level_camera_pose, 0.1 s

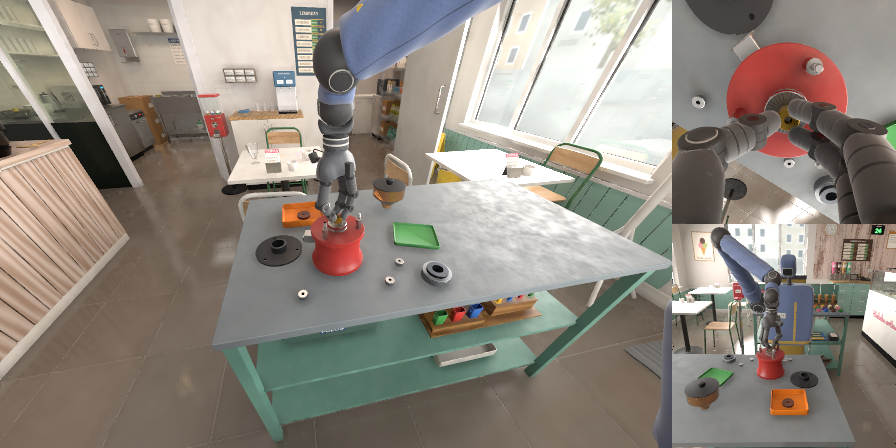R 0 326 528, 0 100 1, 67 -1 74, 6, tips 0 -15 176, 15 13 178, -15 16 178. Camera 1336, 0 57 82, 100 0 0
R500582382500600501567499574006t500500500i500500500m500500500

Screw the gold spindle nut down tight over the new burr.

R500583382499600500592501540000t500504499i500497499m500496499
